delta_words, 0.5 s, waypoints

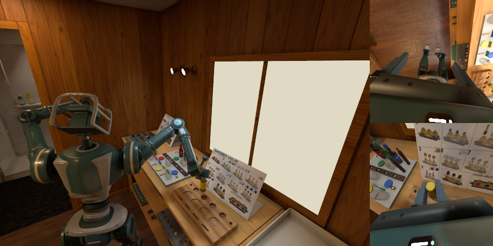R 123 676 902, 33 64 70, 90 1 -44, 20. L -669 458 1101, 0 100 0, 99 0 16, 110. Base. Camera 893, 0 34 94, 100 0 0

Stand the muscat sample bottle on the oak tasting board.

R right 10 down 12 near 18 tipaway 0 close 20 L right 0 B500500500
